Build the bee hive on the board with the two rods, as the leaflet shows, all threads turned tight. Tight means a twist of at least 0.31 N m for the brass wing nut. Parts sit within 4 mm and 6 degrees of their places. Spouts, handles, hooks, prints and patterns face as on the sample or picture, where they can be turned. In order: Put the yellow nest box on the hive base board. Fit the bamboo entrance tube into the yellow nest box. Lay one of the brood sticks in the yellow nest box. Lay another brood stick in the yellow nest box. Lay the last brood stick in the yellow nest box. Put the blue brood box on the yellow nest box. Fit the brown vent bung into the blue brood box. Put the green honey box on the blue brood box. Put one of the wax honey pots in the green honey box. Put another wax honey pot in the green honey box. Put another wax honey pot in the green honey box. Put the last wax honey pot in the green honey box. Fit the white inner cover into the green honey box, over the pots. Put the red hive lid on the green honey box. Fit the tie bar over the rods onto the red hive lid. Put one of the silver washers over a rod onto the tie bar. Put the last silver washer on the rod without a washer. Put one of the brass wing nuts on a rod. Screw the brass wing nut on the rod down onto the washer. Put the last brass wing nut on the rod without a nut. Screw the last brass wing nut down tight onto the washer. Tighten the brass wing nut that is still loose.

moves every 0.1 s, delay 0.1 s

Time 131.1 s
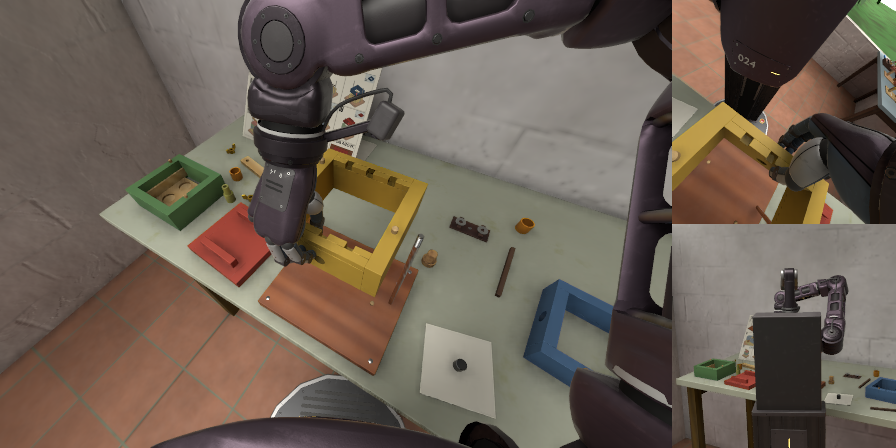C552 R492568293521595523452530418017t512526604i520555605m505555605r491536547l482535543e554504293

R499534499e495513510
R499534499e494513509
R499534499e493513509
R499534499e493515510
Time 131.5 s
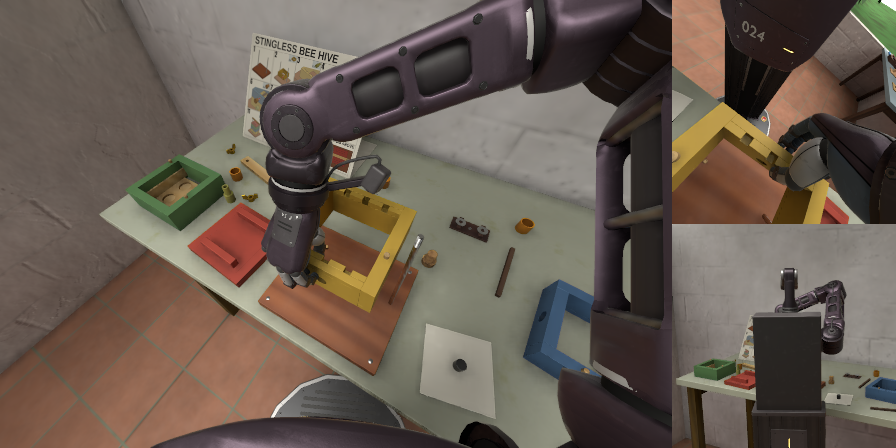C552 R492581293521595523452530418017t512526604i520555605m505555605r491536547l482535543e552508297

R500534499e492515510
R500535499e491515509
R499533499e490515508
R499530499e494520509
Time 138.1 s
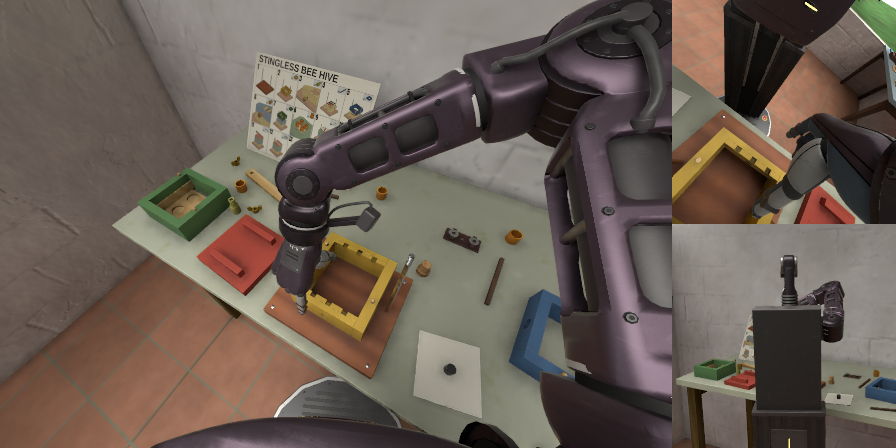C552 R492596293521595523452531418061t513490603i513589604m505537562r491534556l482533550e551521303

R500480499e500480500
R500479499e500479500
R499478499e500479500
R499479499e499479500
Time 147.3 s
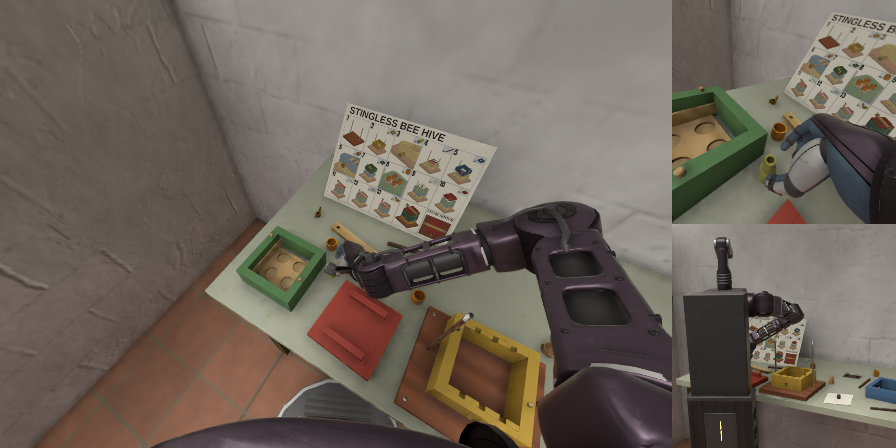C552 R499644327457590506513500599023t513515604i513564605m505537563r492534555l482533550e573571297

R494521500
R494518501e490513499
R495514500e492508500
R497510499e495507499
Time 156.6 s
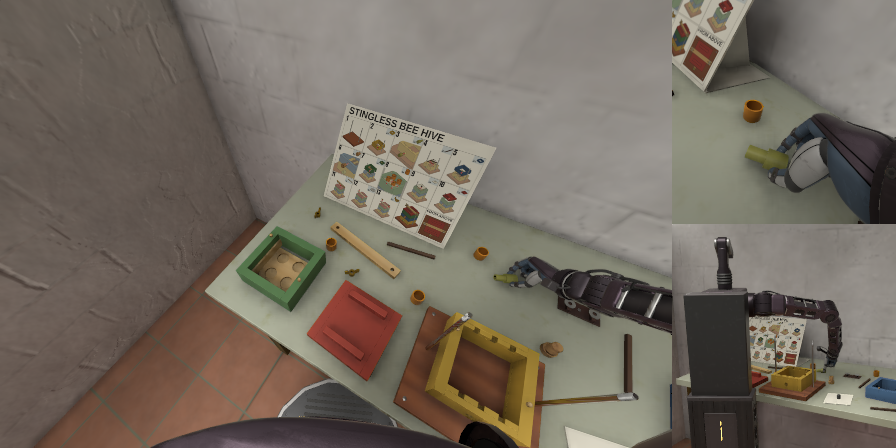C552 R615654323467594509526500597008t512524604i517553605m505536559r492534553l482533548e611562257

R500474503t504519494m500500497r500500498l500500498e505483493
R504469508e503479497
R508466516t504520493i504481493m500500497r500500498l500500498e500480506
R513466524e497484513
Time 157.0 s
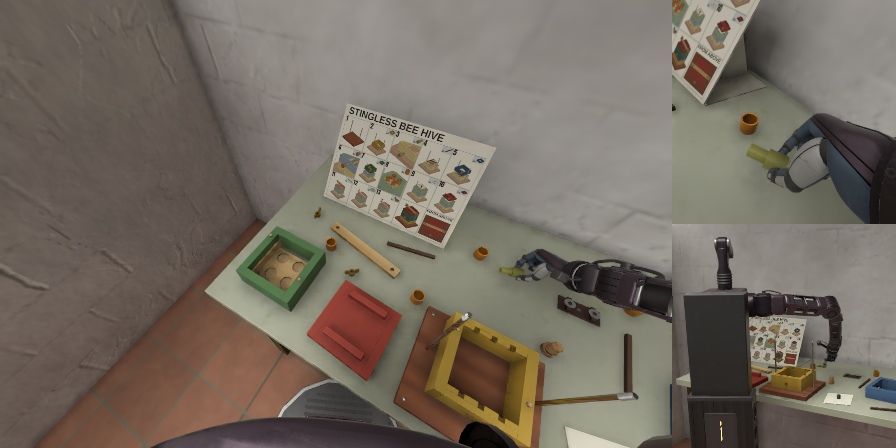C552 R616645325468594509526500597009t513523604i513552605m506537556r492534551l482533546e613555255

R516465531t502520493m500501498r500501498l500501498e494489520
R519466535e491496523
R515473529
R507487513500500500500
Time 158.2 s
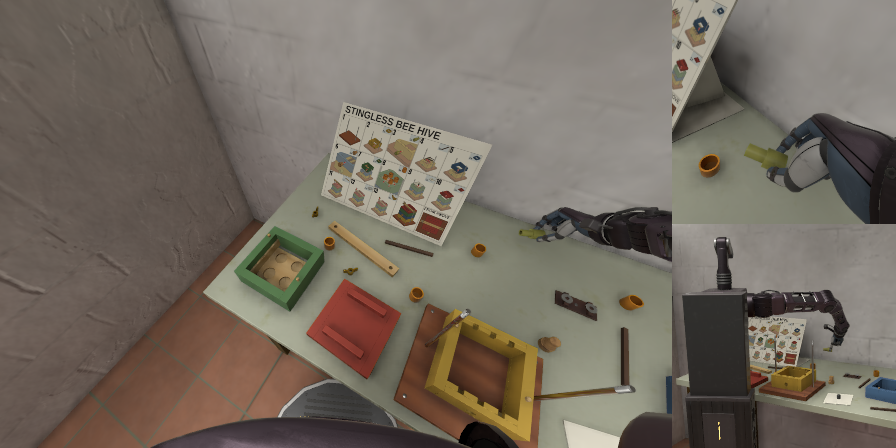C553 R625628340467594508525500597009t515523604i516553605m506538553r492536547l482535543e608550261

B472527450
B468531441
R498499499 B464535434
B461539427
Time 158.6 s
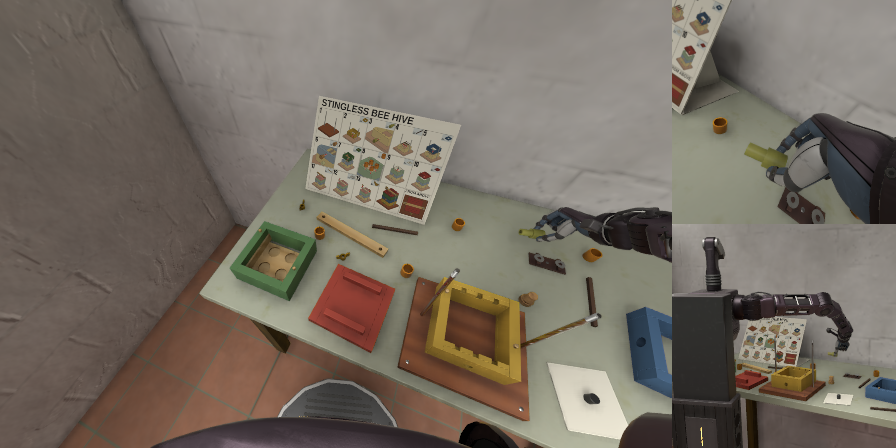C553 R625628341467594509525500597009t515523604i516553605m506538553r492536547l482535543e608550259

B459541424
B458543420
B457545418
B456545418
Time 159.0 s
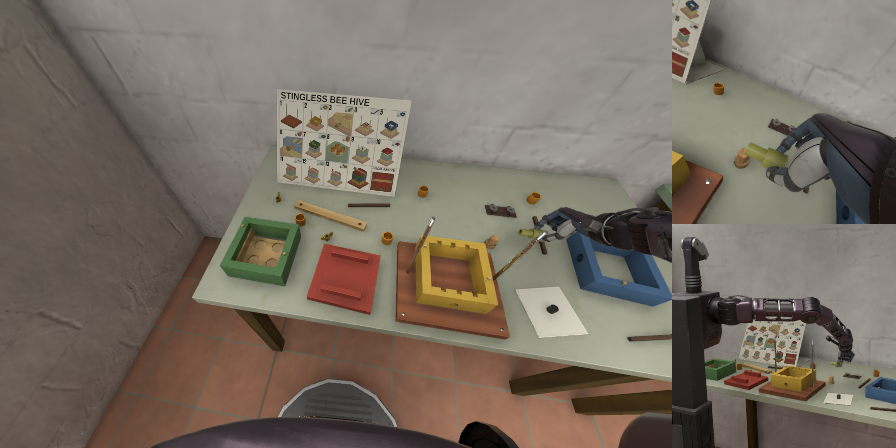C552 R625628341467594509525500597009t515523604i516553605m506538553r492536547l482535543e608550259

B457543420
B459541423
Rt504520493 B461540427
B464537433
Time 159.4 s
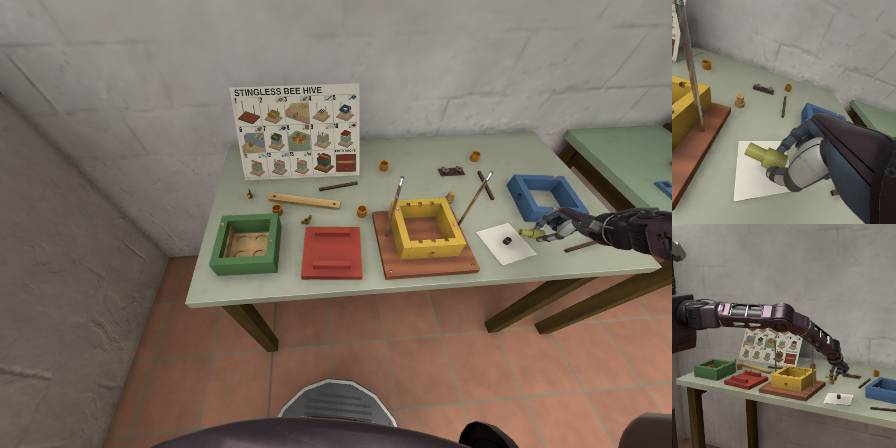C552 R625627341467594509525499597009t515523604i516553605m506538553r492536547l482535543e608550261

B467533439
B472528447
B476523456
Rt500520494 B481517466
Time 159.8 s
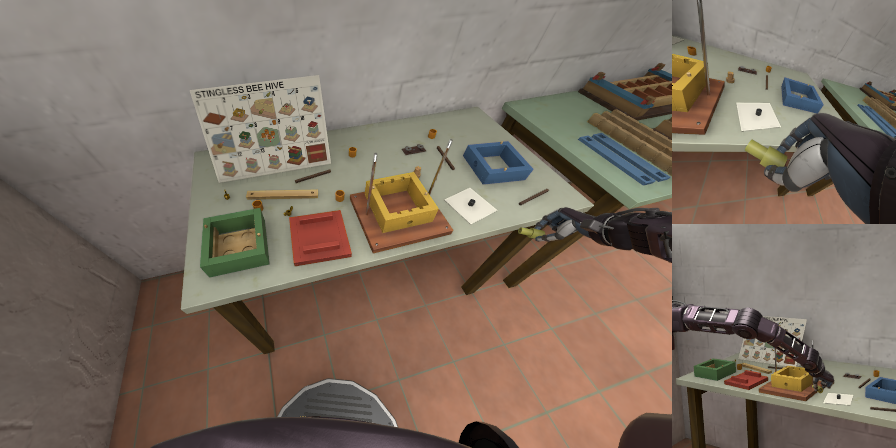C552 R625627341467594509525499597009t518523604i516553605m506538553r492536547l482535543e610550265

B487512476
B493507487
hold
hold
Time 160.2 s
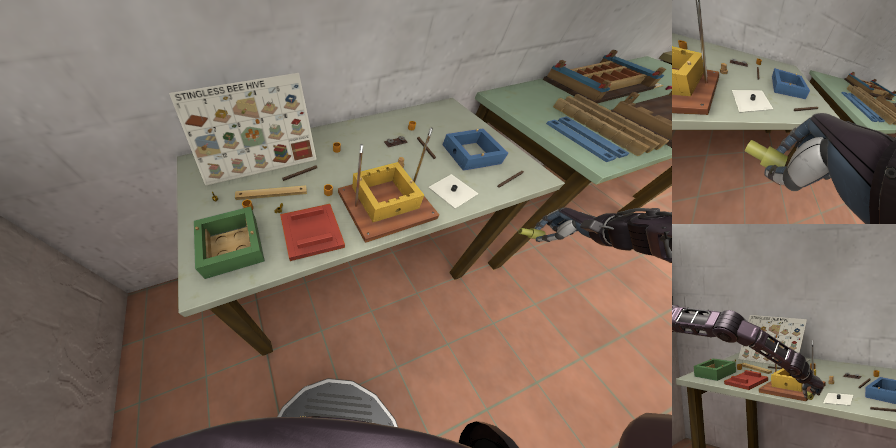C552 R625627341467594509525499597009t517523605i516553605m506538553r492536547l482535543e610551266

hold
hold
hold
R486493517503504503500
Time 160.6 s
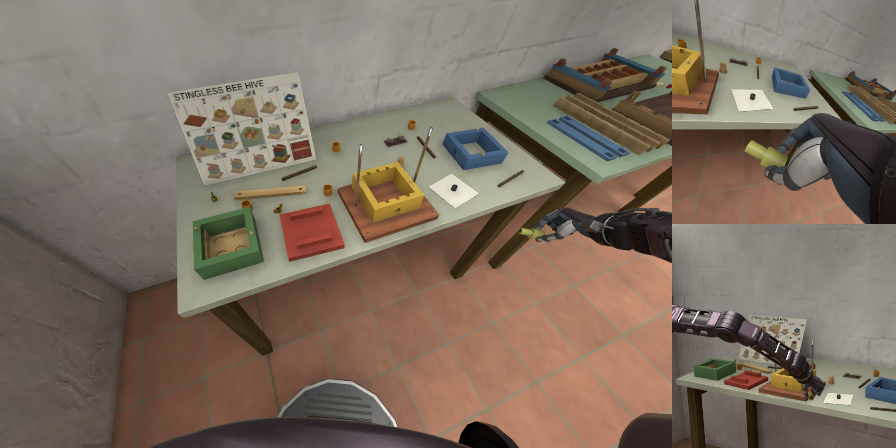C552 R625628341467594509525500597009t517523605i516553605m506538553r492536547l482535543e609550264

R475488536506508506500e493505513
R469485545507511507500e491504516
R469485542507513508500e490500518
R468486538507515509500e488495521
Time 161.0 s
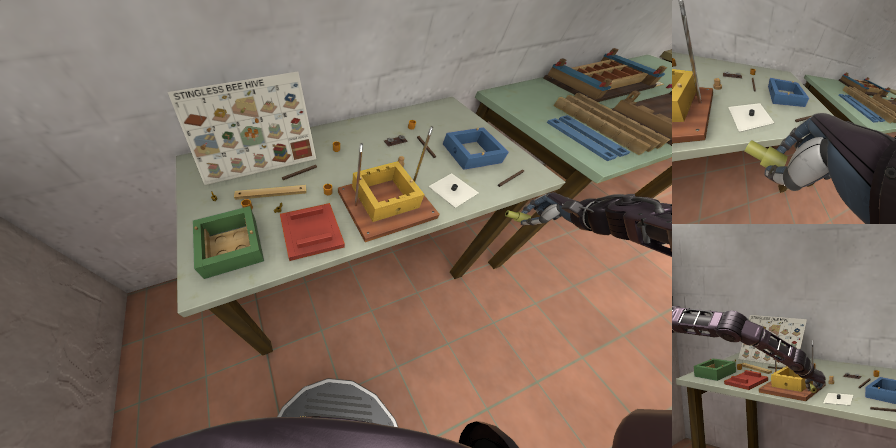C552 R617624353462591518535496594009t517523605i516553605m506538553r492536547l482535543e607551269

R467488534505516510500
R468489529503516510500
R468492525501516510500
R473495518500513508500
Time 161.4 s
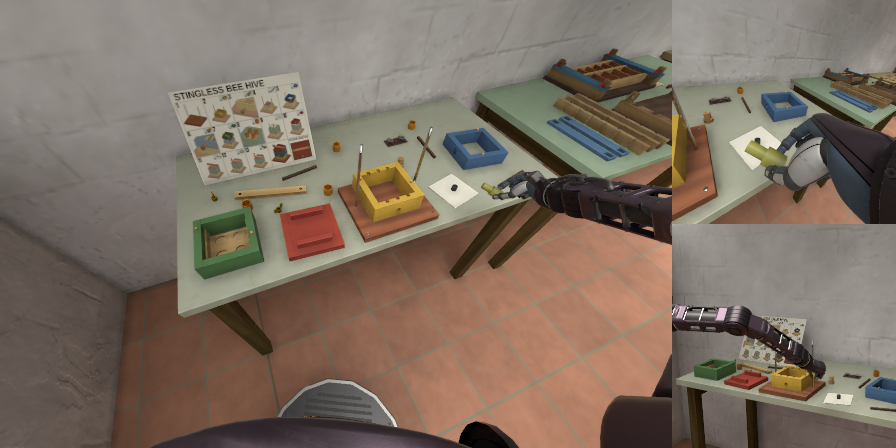C552 R602618369455582535558497582009t517523605i516553605m506538553r492536547l482535543e599546281

R480497511499510506500
R483498507498508505500
R482499506497508505500
R475501506495511507500
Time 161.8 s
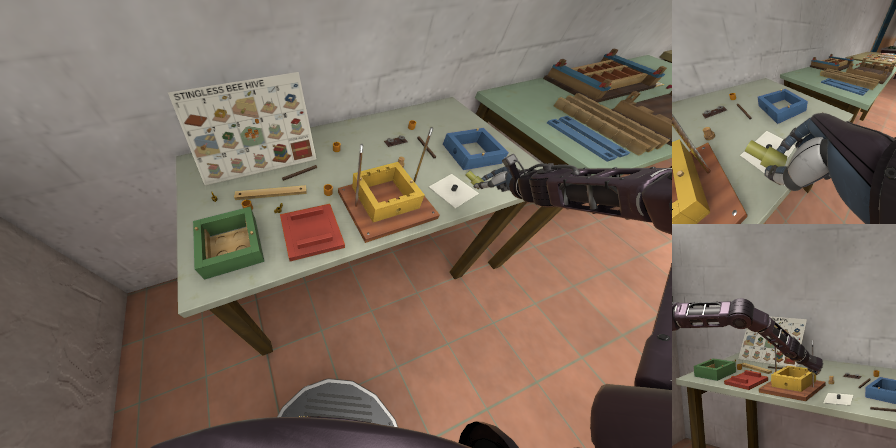C552 R595617374453579540568503573009t517523605i516553605m506538553r492536547l482535543e595544285

R467502506492513509500t500519493e487496511
R463504502490514509500e487498512
R463507497489514508500e489500509
R462508492488513508500e491503508
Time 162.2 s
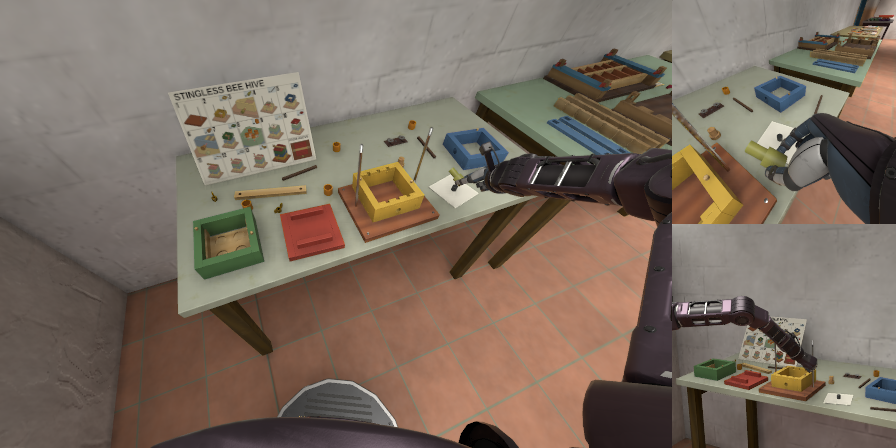C552 R583619377452578541579518559009t516523604i516553605m506538553r492536547l482535543e590542290

R462508489487512507500e493506506
R462508485485511507500e494508505
R462509482484510506500e494509504
R464511479484509505500e493512506
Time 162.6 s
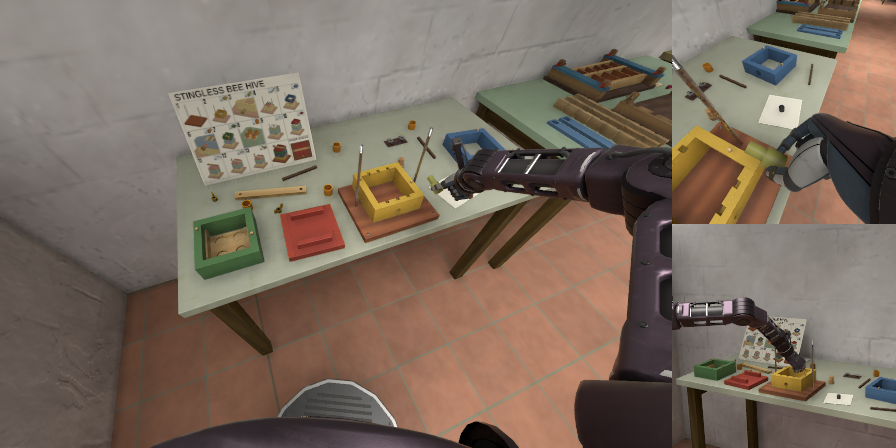C552 R565623371450580533585538536009t516523604i516553605m506538553r492536547l482535543e586546293

R467512479486507504500e492511507
R473519481488505503500
R481526486491504502500
R488532493495502501500
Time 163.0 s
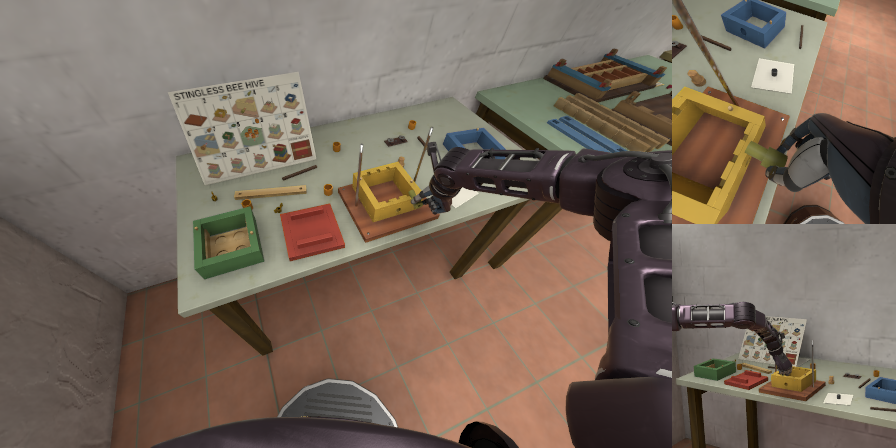C552 R553630363448583522585548519009t516523604i516553605m506538553r492536547l482535543e582551296

R494535498
R496529502499500500500
R497519505
R498510504
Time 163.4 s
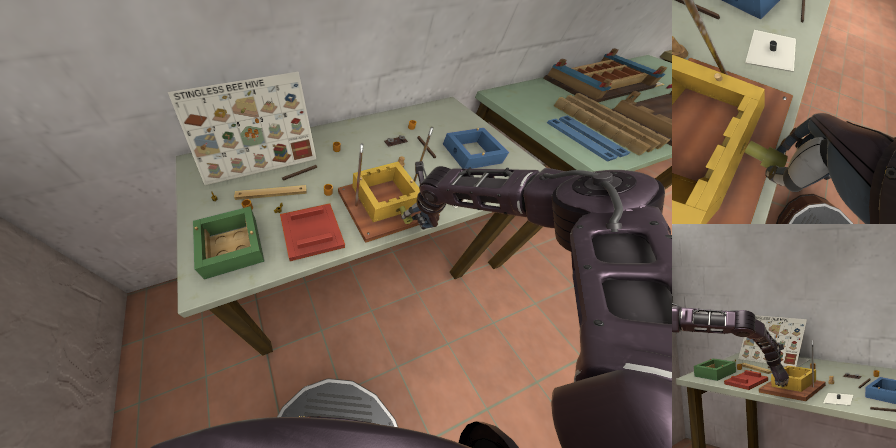C552 R550643363448583519585550517009t516523604i516553605m506538553r492536547l482535543e577559298

R498504502
hold
hold
hold
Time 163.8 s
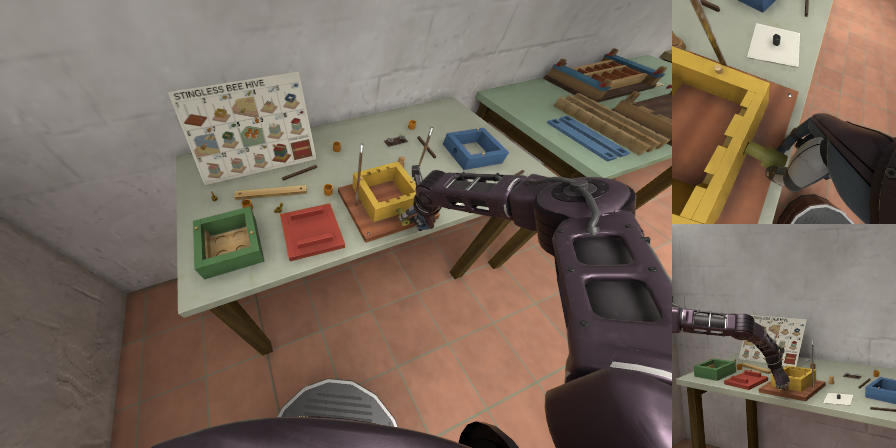C552 R550645364448583519585549517009t516523604i516553605m506538553r492536547l482535543e576561299

hold
hold
R499498499
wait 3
R501500500500493500500
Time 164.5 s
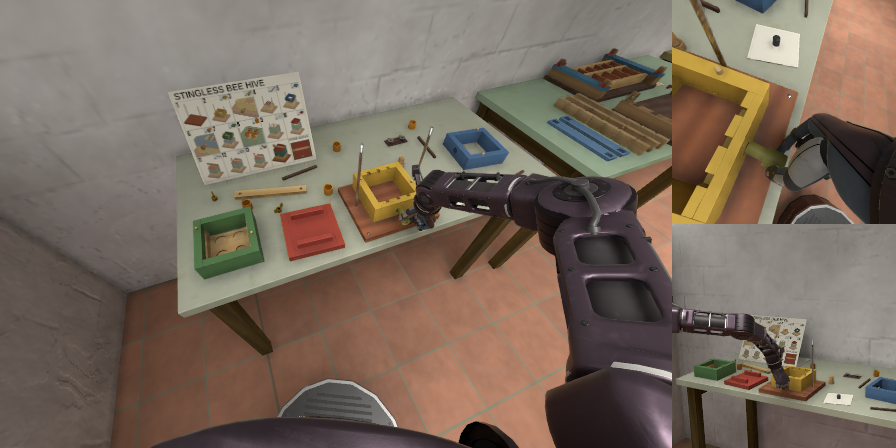C552 R550644364448583520585549517009t516523604i516553605m506538553r492536547l482535543e576560299

R502500501500487500500
R501500502500490500500
R499499502
hold
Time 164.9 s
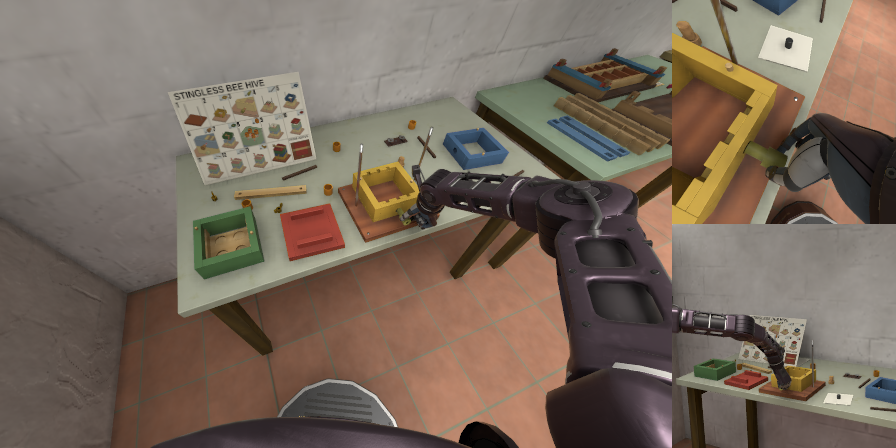C552 R551645365446583513583550527009t516523604i516553605m506538553r492536547l482535543e576562298

R498499501
hold
R498500501
R498500502
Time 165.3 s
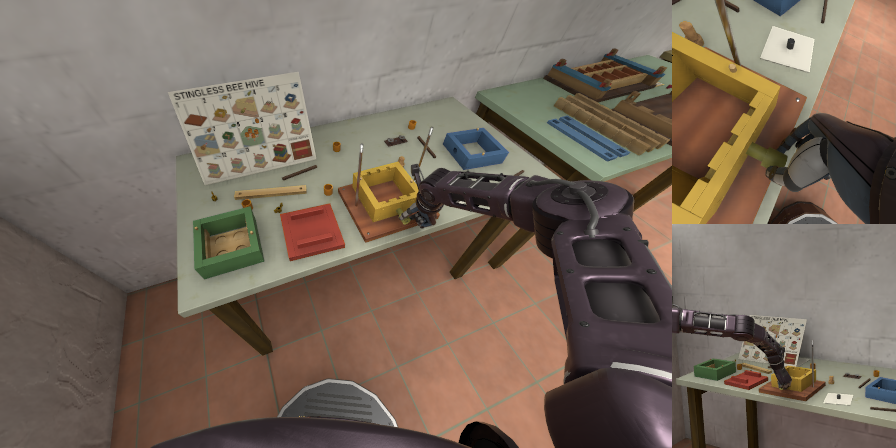C552 R551645365446583513583550527009t516523604i516553605m506538553r492536547l482535543e576562298

R497499503
R497499503
R497499503
hold
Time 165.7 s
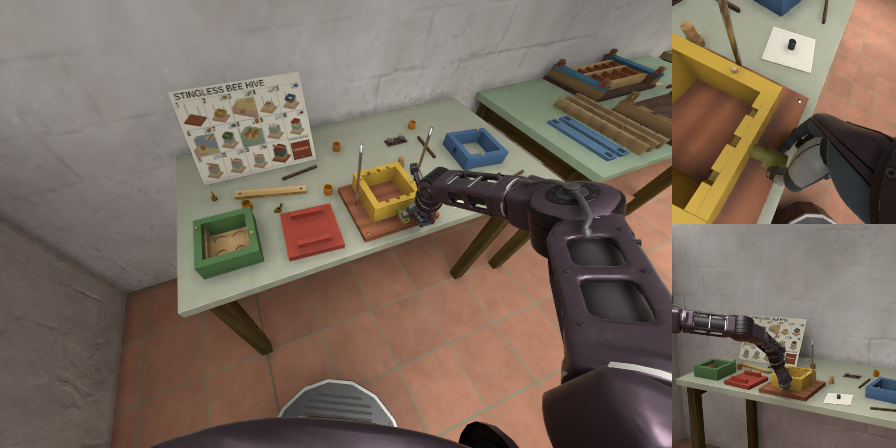C552 R550645367446583513583550527009t515524604i516553606m506538553r492536547l482535543e574562299

hold
hold
R496499503
R495499505
R495500507
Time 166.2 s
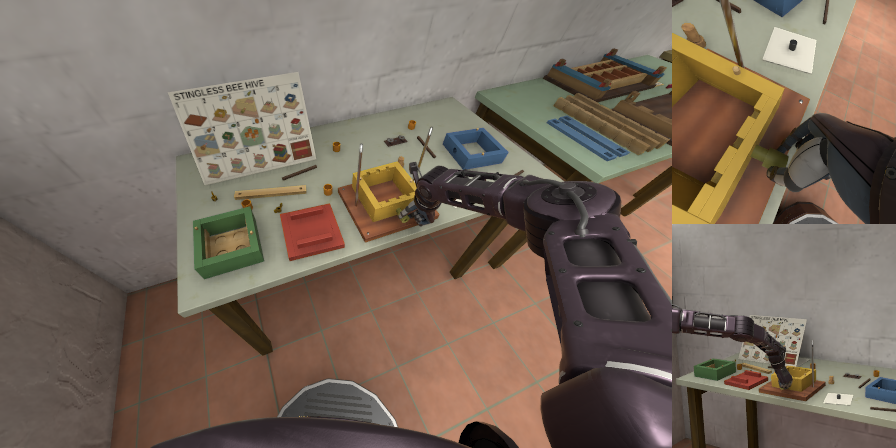C552 R550645368446583513583550527009t515524604i516553606m506538553r492536547l482535543e573563300

R495500507
R494499507
R495499507
R495499507
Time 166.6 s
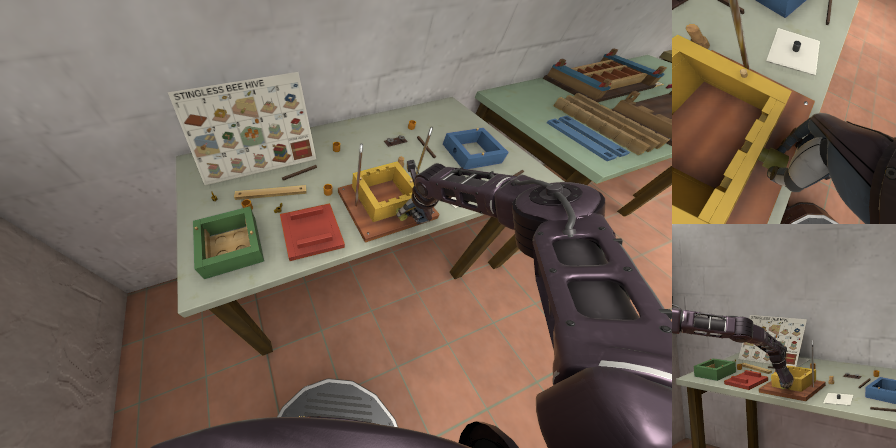C552 R549645370446583513583550526009t514524604i516553606m506538553r492536547l482535543e570565301

R494500507t504518494i501479491
hold
hold
R497499502
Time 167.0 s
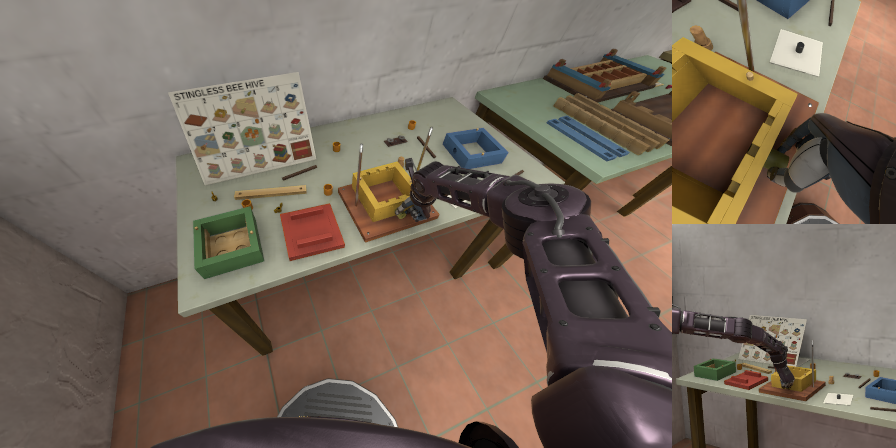C552 R548645372446583513583550526009t514524604i515553605m506538553r492536547l482535543e568566302

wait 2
R499499500
R500499498
R500499498
hold
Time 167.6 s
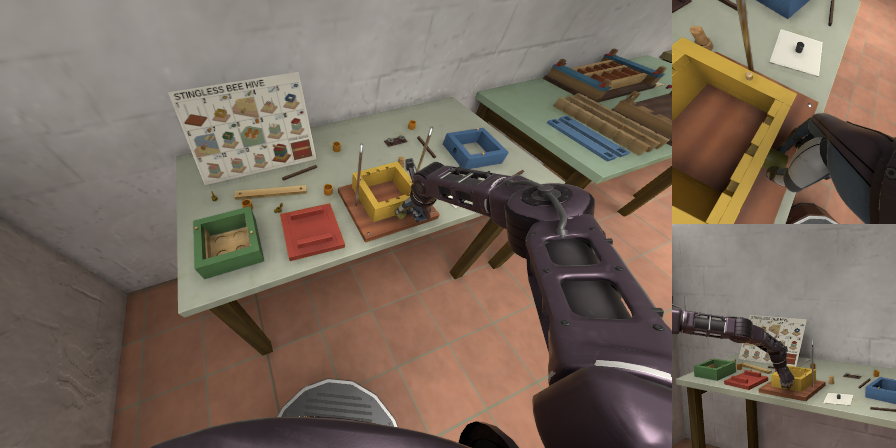C552 R548645371446583513583550527009t515523604i516553605m506538553r492536547l482535543e570565301

hold
Rt502515496i500483494
Rt501505499i500495498
Rt500499500i501501500
Rt500497500i501503500
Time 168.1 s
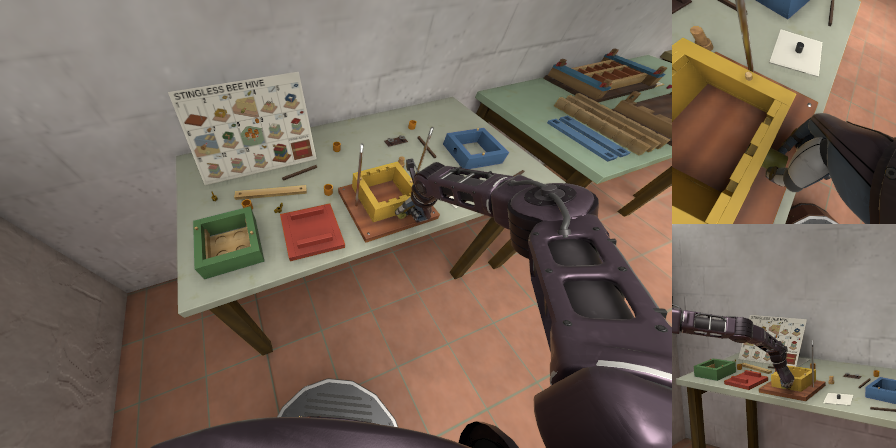C552 R549645371446583513583550527010t515522604i514553605m506538553r492536547l482535543e570565301

Rt500496500i501505500
Rt499494500i499508500m500499504r500499504l500500502
Rt498496500i498506500m500500505r500499503l500499503
Rt498498500m500500505r500498506l501498505
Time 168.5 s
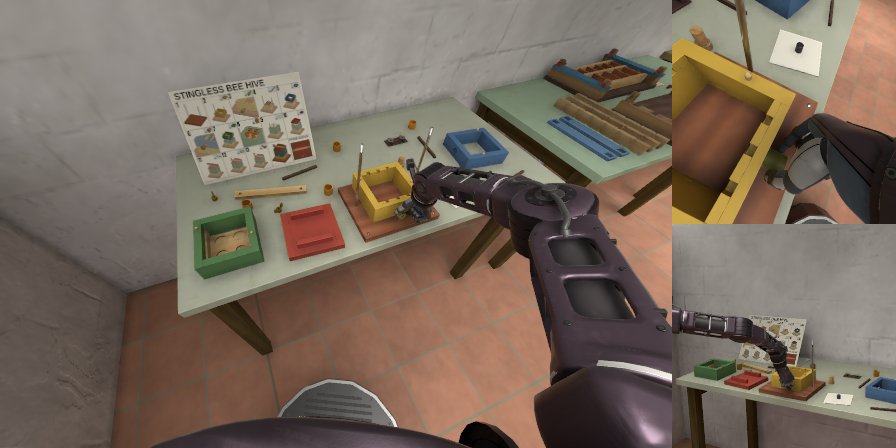C552 R549645371446583513583550527017t515518604i515559605m506537554r492536548l482535543e570565301

R500498498i498501500m500500505r500500503l500499503
R505490497m500499504r500500503e506489500
R511482495r500500502l500500501
R515477489r500499503l501500503
